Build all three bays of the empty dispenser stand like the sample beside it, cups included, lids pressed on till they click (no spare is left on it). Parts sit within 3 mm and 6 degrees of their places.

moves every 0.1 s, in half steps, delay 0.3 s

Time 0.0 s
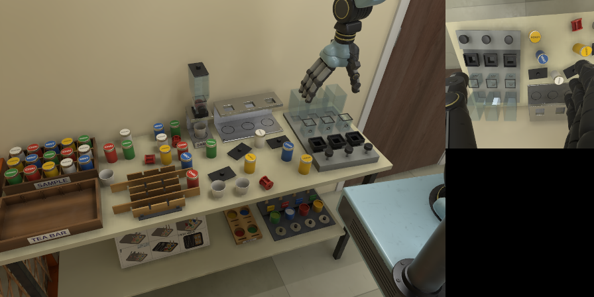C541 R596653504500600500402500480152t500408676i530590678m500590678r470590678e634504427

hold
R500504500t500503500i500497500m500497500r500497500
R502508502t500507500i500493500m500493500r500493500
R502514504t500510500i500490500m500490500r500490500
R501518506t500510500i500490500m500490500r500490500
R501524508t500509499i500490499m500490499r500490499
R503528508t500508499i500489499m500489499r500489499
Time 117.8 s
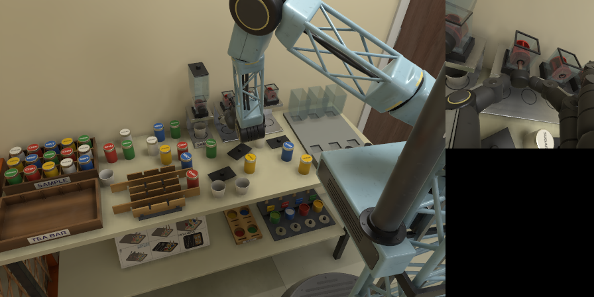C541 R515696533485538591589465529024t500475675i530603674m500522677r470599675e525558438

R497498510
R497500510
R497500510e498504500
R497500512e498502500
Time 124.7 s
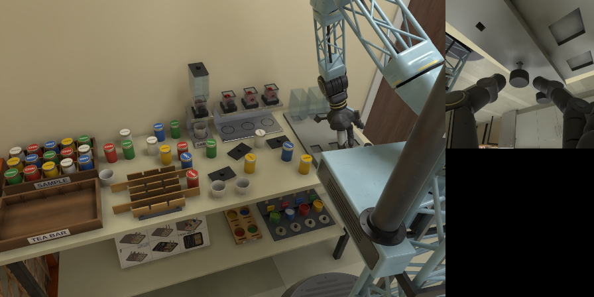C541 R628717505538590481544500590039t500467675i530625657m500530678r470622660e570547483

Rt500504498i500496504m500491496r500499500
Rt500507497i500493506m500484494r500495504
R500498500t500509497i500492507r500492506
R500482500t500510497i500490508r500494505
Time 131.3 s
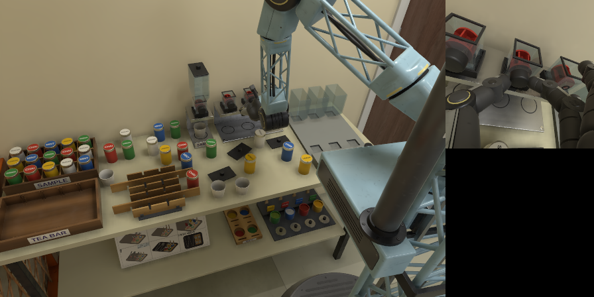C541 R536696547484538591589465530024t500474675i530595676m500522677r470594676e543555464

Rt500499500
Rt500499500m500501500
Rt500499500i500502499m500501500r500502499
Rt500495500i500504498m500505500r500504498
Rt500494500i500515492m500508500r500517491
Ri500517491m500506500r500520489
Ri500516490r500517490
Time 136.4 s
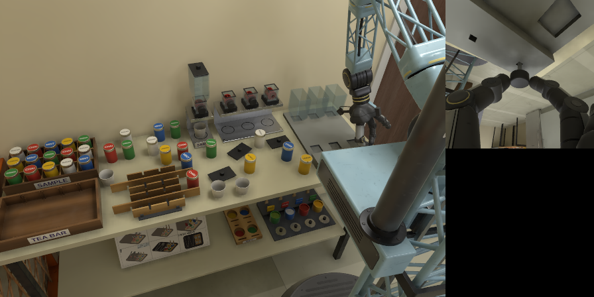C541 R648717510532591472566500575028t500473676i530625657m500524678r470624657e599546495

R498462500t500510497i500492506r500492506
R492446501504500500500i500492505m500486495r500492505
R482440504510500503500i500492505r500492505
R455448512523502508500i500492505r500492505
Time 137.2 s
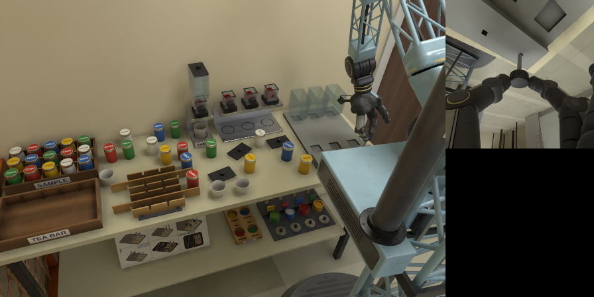C541 R644704512529594480566495575024t500474675i530606671m500522677r470606670e599533485

R393492533556504523500
R393494531556504523500i500497501r500499500
R397494531554504523500e462512495
R399496532552504525500e453526506
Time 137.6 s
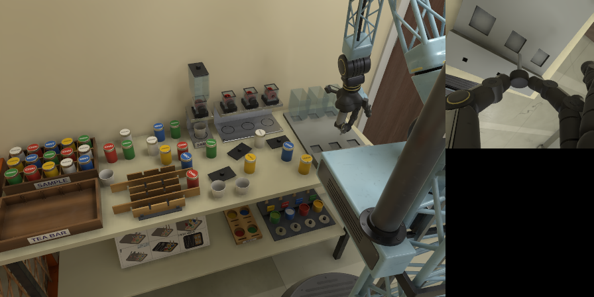C541 R623700519518597514570477568024t500474675i530598675m500522677r470598675e594523474

R397496531552504525500r500498501e448542518
R399498532552502525500e439558527
R399498532552502525500e431574530
R399500532552502526500e425588532
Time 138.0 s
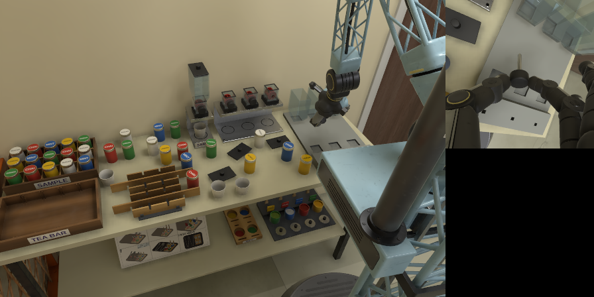C541 R600698526504587550577465554024t500474675i530595676m500522677r470596676e585524471

R401500534552500526500e421598533
R411500529546498524500e427596528
R434500520535500517500
R461502513523500512500
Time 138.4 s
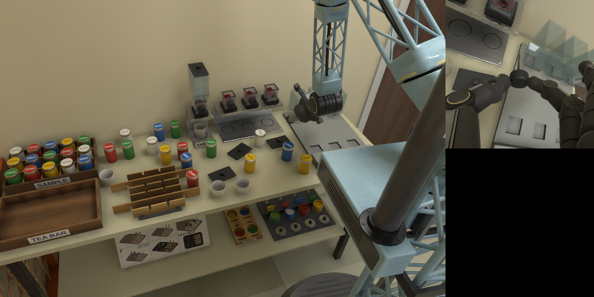C541 R579697534492563577584462539024t500474675i530595676m500522677r470595677e572537476

R481502506
R496502502
hold
hold
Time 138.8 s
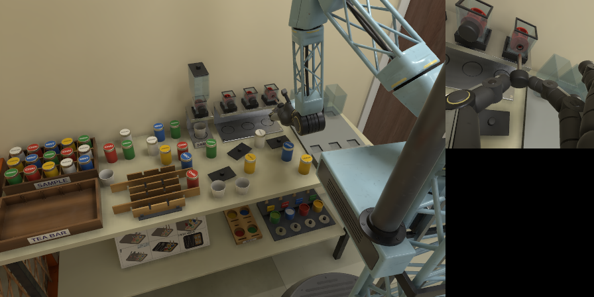C541 R564696539486541590588464530024t500474675i530595676m500522677r470594677e560552479

R499500506502500502500
R499496512504500502500
R497496514
R497498514
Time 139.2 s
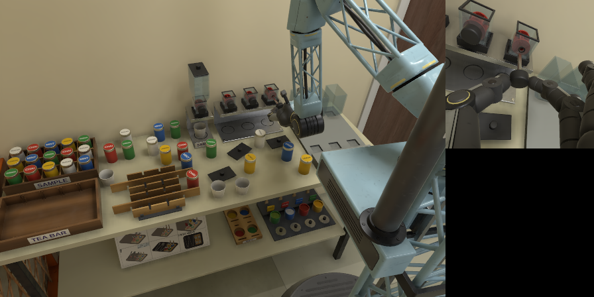C541 R564696539485539591589465530024t500474675i530595676m500522677r470594677e560553480

R497500512
R497500512
R497498510
R497498510
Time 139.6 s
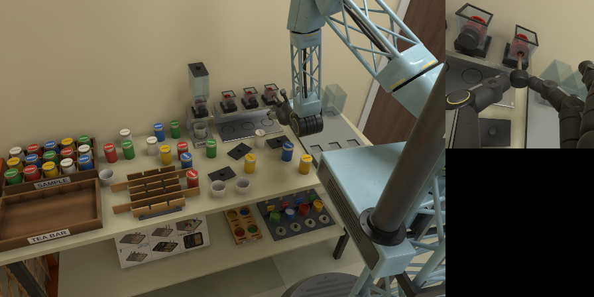C541 R563695541485537591589465529024t500474675i530595676m500522677r470594677e560554481

hold
R500500502
hold
hold
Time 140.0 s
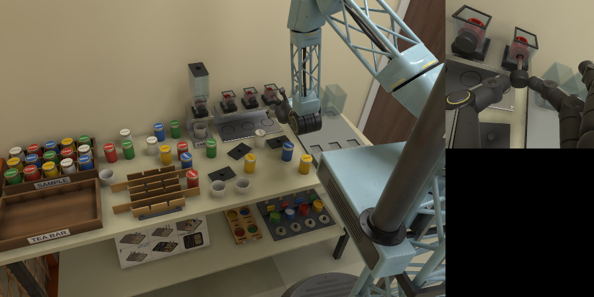C541 R563695544485537591589465529024t500474675i530595676m500522677r470594677e561554481

R500500502
R497500506
R497500510
R497500510
R497500510
R497498510
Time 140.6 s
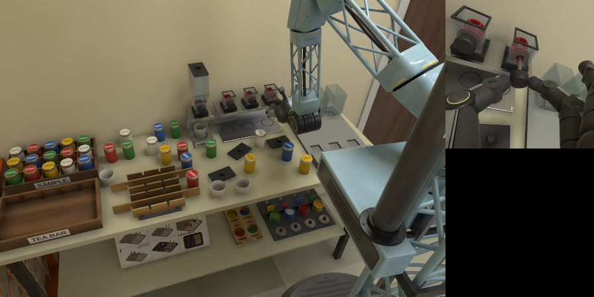C541 R562695545485537591589465529024t500474675i530595676m500522677r470594677e561554481

R497498510
R497500510
R497500510
R497500510
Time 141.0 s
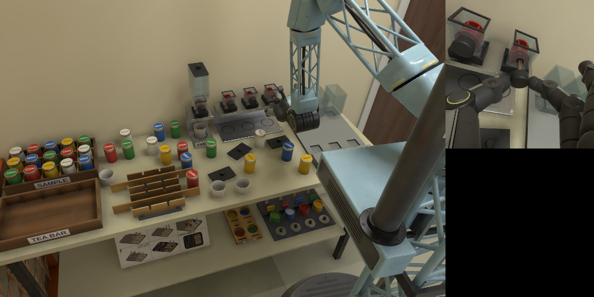C541 R561695547485538591589465529024t500474675i530595676m500522677r470594677e561554481

R497500510500502500500
R497500510
R497500510
R497498510
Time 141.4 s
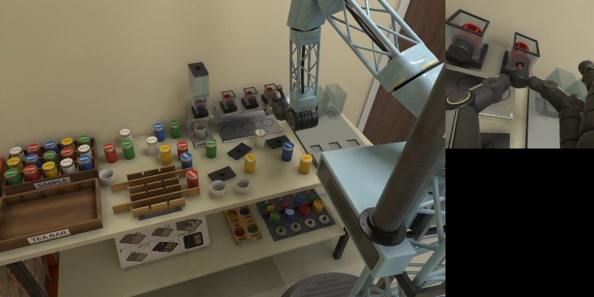C541 R561695549485537591589465529024t500474675i530595676m500522677r470594677e562554481

R497498510
R495500512
R497500510
R497500510
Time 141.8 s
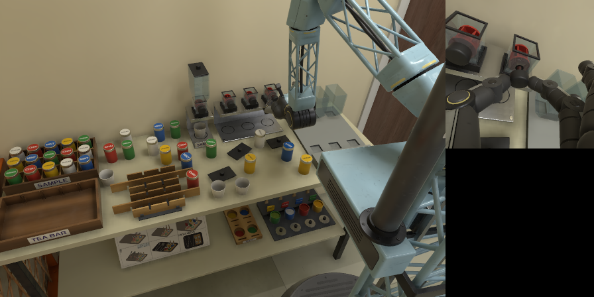C541 R560695551485537592589465528024t500474675i530595676m500522677r470594677e562554482

R497498510
R497500510e496500498
R497500508e496500498
Re498498498
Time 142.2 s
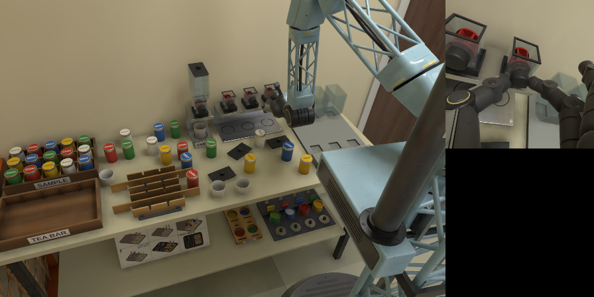C541 R559695553485538592589465528024t500474675i530595676m500522677r470594677e562554482

hold
hold
hold
Rt500505499m500493498
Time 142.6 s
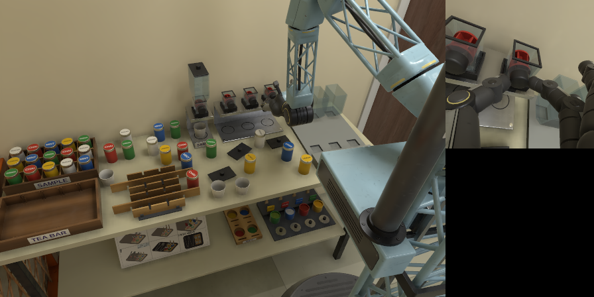C541 R559695555485538592589465528024t500474675i530595676m500522677r470594677e562554482

Rt500501500m500499500
Rt500499500m500501500
hold
Rt500499500m500501500
Rt500499500
Rt500495500i500502499m500505500r500502499
Rt500493500i500515492m500507500r500516491
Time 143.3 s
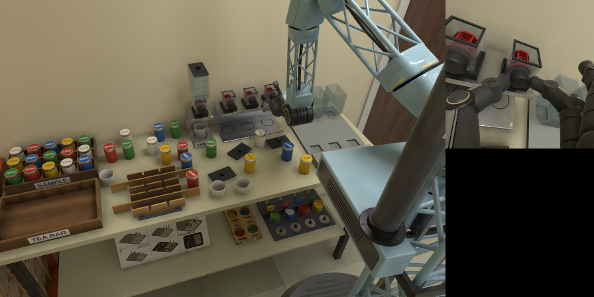C541 R559695555485538592589465529027t500473676i530595676m500524678r470594677e562554482

Rt500494500i500517491r500521488
Rt500497500i500516490r500520487
Ri500516489r500515489
Ri500513490r500511492
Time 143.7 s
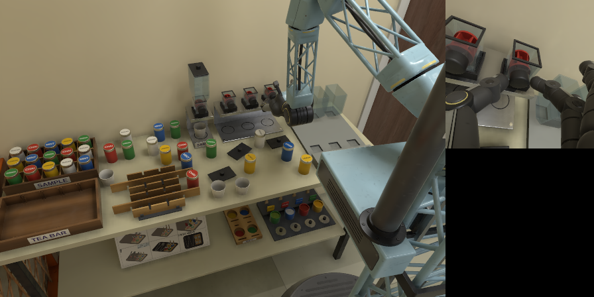C541 R559695555485538592589465528035t500469676i530599675m500528678r470598675e562554482

R505498492
R510494475i500503497r500504497
R516492459498500500500i500503497
R522490452496500502500i500504496
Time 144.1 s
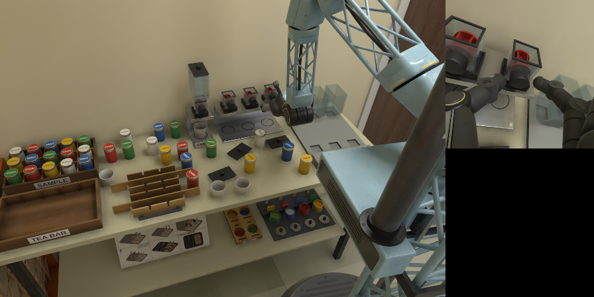C541 R559695555485538592589465528041t500466676i530621660m500531678r470621660e562554482

R535490469490500501500
R550490502480502502500
R552494526476502502500i500503497e562446503
R539496533480502502500
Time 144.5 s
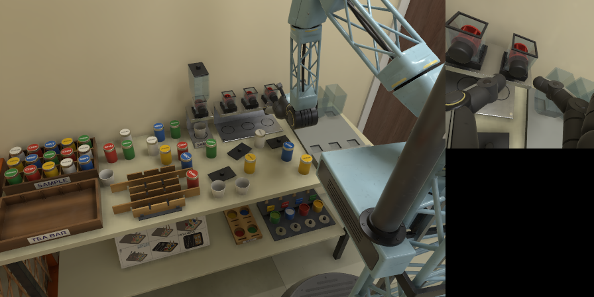C541 R562694547485539591589466529041t500466676i530621660m500531678r470624658e563551480

R522498522486502501500
R509498511
Ri500503497
hold
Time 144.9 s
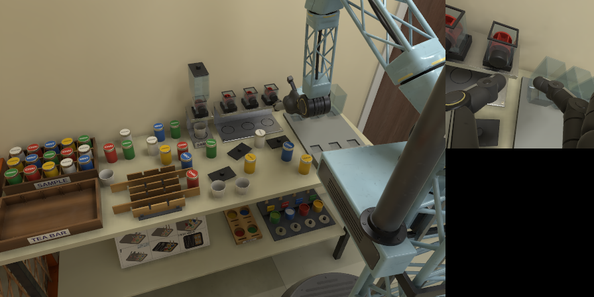C541 R571693550486551585590472532041t500466676i530621661m500531678r470624657e573542481

hold
Rt500497501i500502498m500503501r500499501
Rt500483505i500498501m500516504r500491507
Rt500461506i500486509m500538505r500479515
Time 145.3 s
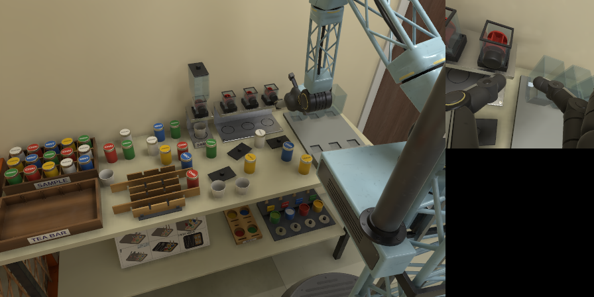C541 R572693551486553583591473532041t500466676i530619662m500531678r470624657e576540481

Rt500448500i500478513m500546501r500476516
Rt500456496i500483509m500543496r500476514
Ri500493503r500483508
Rt500487495i500501498m500513496
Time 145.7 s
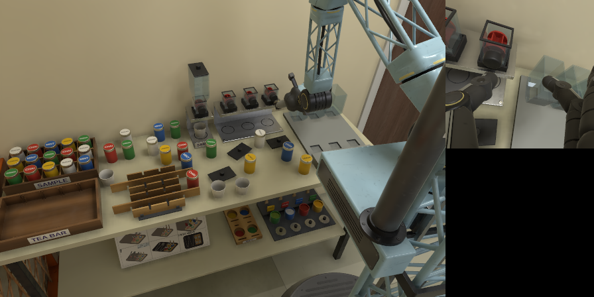C541 R572693551486553583591473532088t500444682i530607671m500556683r470612667e576540481

Rt500493497i500504497
Rt500496498i500504497
R500496500498500500500t500501499i500498497m500497500r500496500
R500490500496500500500t500506500i500495497m500493500r500493500
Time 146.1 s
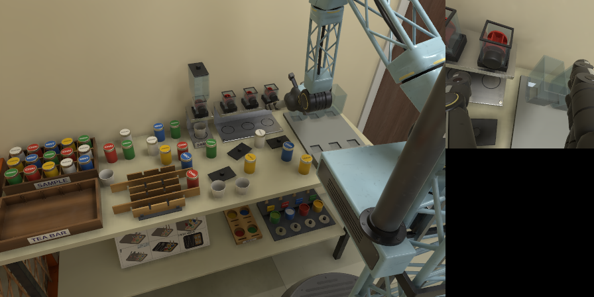C541 R572693551486553583591473532152t500410677i530589681m500589678r470591678e576540481

R504486502492500499500t500510500i500492497m500490500r500491500
R510484505488500501500t500511500i500494497m500489500r500490500
R517482509486502501500t500510500i500493499m500489500r500490500
R527484512482502500500t500508500i500492500m500489500r500489500
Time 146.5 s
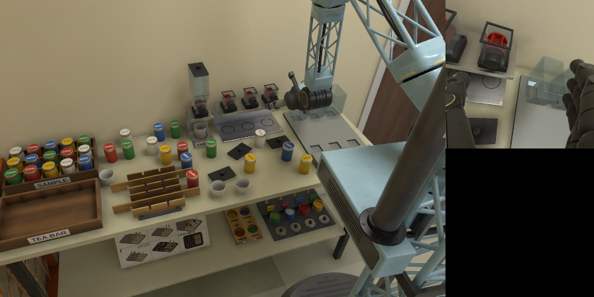C541 R572692551486555582591473533149t500412676i530583680m500585678r470585678e576539480

R533486519480502500500t500507500i500490500m500489500r500489500
R540488523478504502500t500506500i500489500m500489500r500489500
R542492524476504502500t500507500i500489500m500489500r500489500
R544494524476504500500t500507500i500489500m500489500r500489500
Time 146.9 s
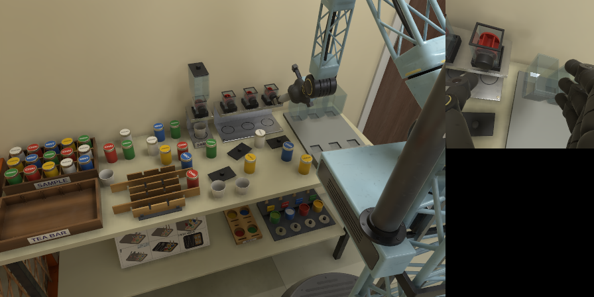C541 R576689554487564576591477534124t500424676i530574678m500571678r470572678e583532478

R546496526476504500500t500508499i500489500m500489500r500488500
R546496526476504500500t500509499i500488500m500488500r500488500
R548498526478504500500t500509500i500488500m500488500r500488500
R546498526478502500500t500510500i500488500m500490500r500489500
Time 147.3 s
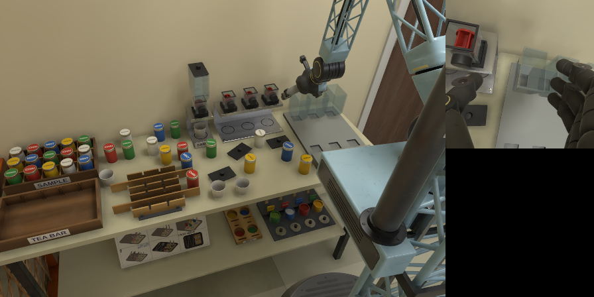C541 R585688558489575565592484535103t500431676i530561678m500558678r470559678e595526477

R546500526478502500500t500510500i500495500m500495500r500495500
R546500526480504500500t500511500i500495500m500497500r500496500
R546500526480504500500t500510500i500496500
R544500526478504498500t500510500
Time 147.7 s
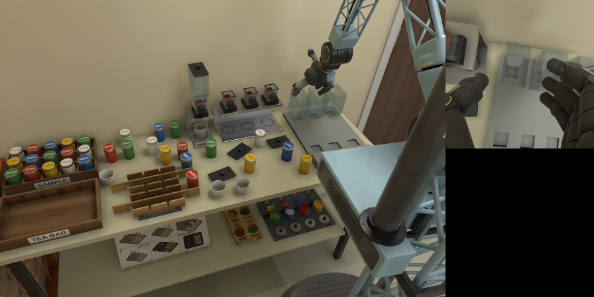C541 R595688564490585552593489535080t500441676i530547678m500545678r470545678e608524479

R546500526478504498500t500502500m500497500r500498500
R544500524478504500500t500501500m500499500r500499500
R546500526480504500500t500502500
R546500526480504498500t500503500i500499500m500499500r500499500e544522522
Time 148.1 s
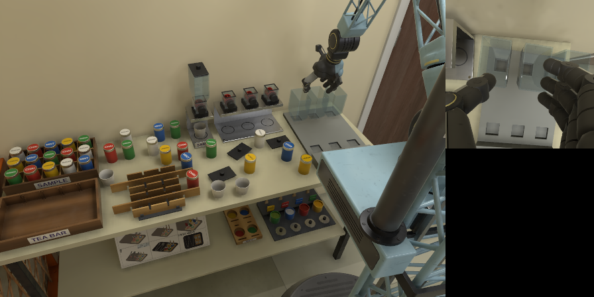C541 R605688569493592539594494533068t500452676i530543678m500543678r470543678e619525482

R544502526480504498500t500507499i500497499m500497499r500497499e538526523
R546502526480506498500t500502500i500500499m500501500r500501500
R546502526480506498500t500501500i500501500r500501500
R542502526480504498500
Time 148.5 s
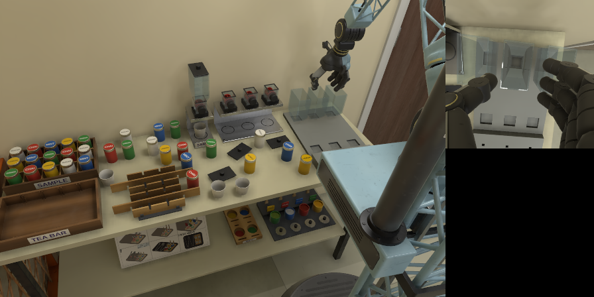C541 R615688574494597525595498530065t500453676i530542678m500542678r470542678e629529486

R538502523482504498500m500501500
R534502521484504499500
R529500516486502497500
R523500514490502497500
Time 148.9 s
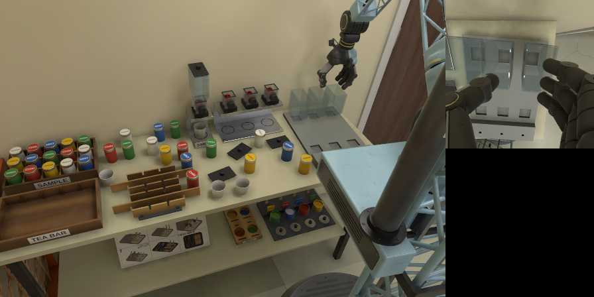C541 R624689579496599511596501527063t500456676i530542678m500542678r470542678e634535491

R517500511492502499500
R513500507494502499500
R510500505
hold
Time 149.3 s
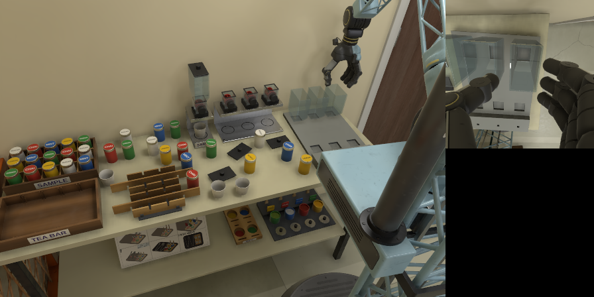C541 R630689582497600502597502525064t500456676i530543678m500543678r470542678e636540495

hold
hold
R500520502498500500500
R500538504
R500546504
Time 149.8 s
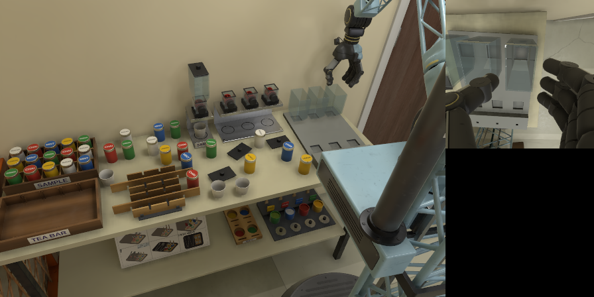C541 R632689583497600500597503524064t500456676i530543678m500543678r470542678e637542496

R500538502
R500534498
R500530500t500502500i500498500m500498500r500498500
R500520500t500505500i500495500m500495500r500495500
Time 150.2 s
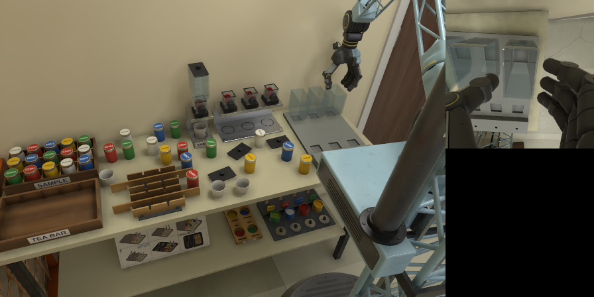C541 R632696584497600498597503524064t500456676i530543678m500543678r470542678e637547499

Rt500509500i500491500m500491500r500491500
Rt500511500i500489500m500489500r500489500
Rt500502500i500499500m500499500r500499500
Rt500507498i500499499m500500499r500499499
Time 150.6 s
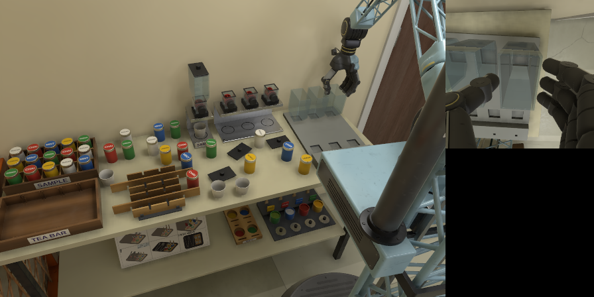C541 R632702583497600499597503524061t500457676i530541678m500541678r470541678e637551502

Rt500512497i500498499m500498499r500497499
Ri500496499m500496499r500495499
R500496500t500512498i500493499m500493499r500492499e506498497
R500480500i500492499m500492499e507488493
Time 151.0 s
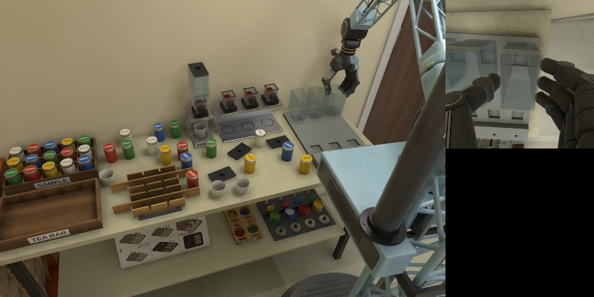C541 R632702583498600499597503524055t500460676i530538678m500538678r470538678e637551502

R500458498500498500500e505474484
R503434490500488500500m500493499
R506418482500476500500
R510402475502460500500
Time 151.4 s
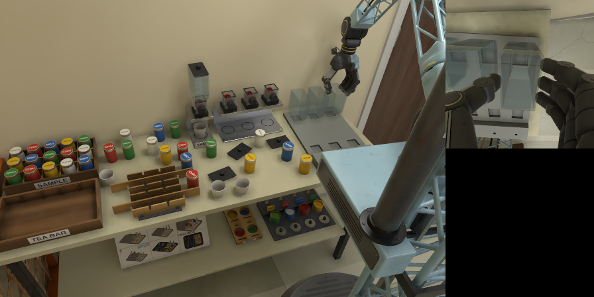C541 R632699583498600499597503524053t500461676i530537678m500537678r470537678e637550501

R509396467502450500500
R499400462500442500500
R483410462500438500500
R461424467500436500500e512454455
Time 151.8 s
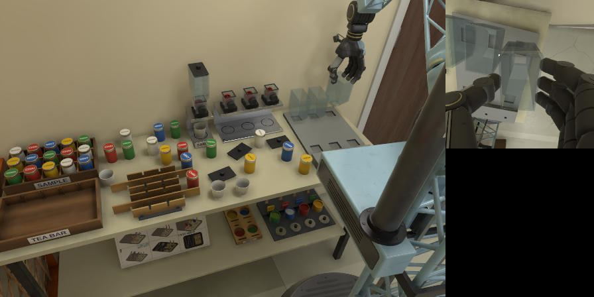C541 R633681579498600500589502545053t500461676i530537678m500537678r470537678e640538493

R440438469498436500500e503464464
R420454475498436498500e490476477
R403464480500436500500
R389472481500436500500
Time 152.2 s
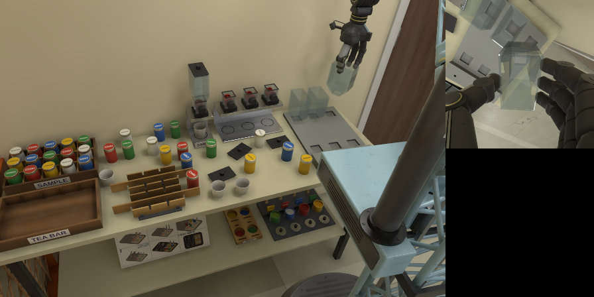C541 R627663571499600500561501579053t500461676i530537678m500537678r470537678e643525481

R387476480500436500500
R383478480500436500500
R383478482500436500500
R383476482500436498500e471506510
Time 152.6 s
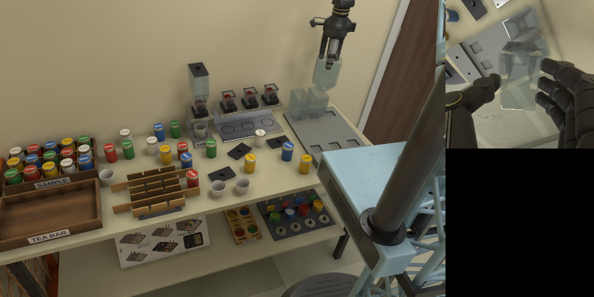C541 R607656567499600500517500598053t500461676i530537678m500537678r470537678e640520477

R383476482500438498500
R383478482500438500500
R383478480498438500500
R383478480498436500500
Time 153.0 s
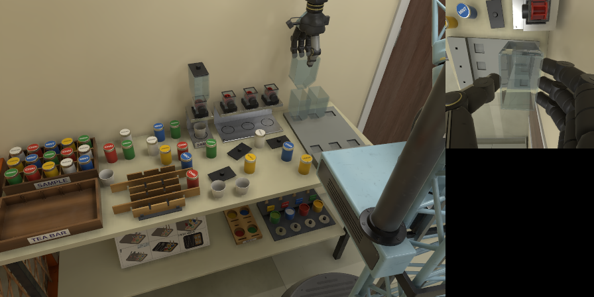C541 R582651563501600501470500595053t500461676i530537678m500537678r470537678e633520478

R383476482500436500500
R385478482500436500500e462526521
R383478482500438500500e458530525
R385480482500438498500e454532524
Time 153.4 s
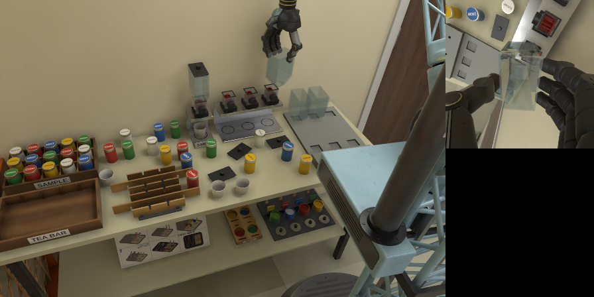C541 R557647559501600500430501571053t500461676i530537678m500537678r470537678e625523481

R387482482500436498500e448532524
R395490483498436500500e448538524
R405500486498438500500e450540524
R423520487500440500500e460542525
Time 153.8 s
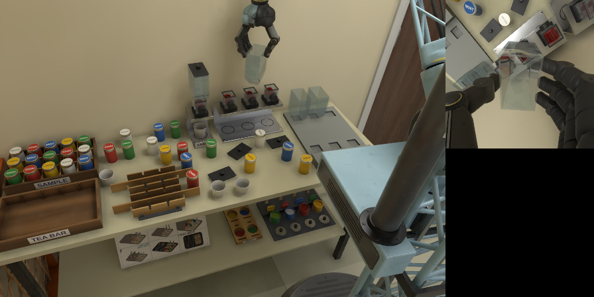C541 R532642555502600501405502532053t500461676i530537678m500537678r470537678e616529485

R441534491500444500500e468540525
R466540495500458500500e482534521
R486536499500472500500e493524515
R498522498500486500500e501512508
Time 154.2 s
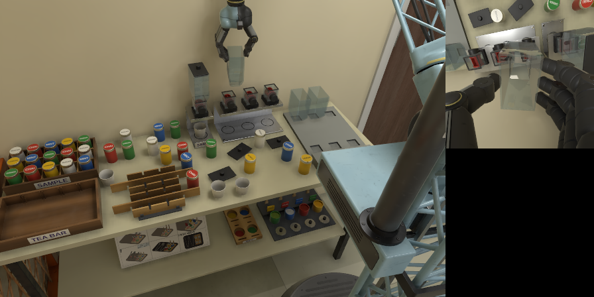C541 R514644552503600501401503487053t500461676i530537678m500537678r470537678e605538491

hold
hold
hold
hold
